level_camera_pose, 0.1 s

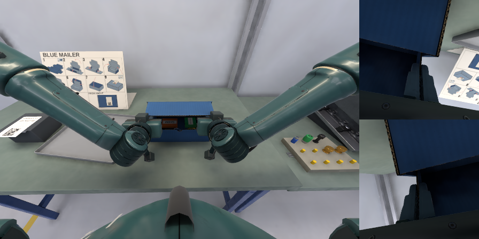R 111 301 356, 0 39 92, -100 -2 1, 3. L -113 302 350, -1 38 93, -100 1 -2, 2. Base. Head 0 41. Camera 407, 0 66 75, 100 0 0
R528575339500539592400498501003 L472575338499538593400501498002 B500500500 E500500

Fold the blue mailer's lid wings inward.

R528577339500539592400501500005 L472578337499540592400500499000
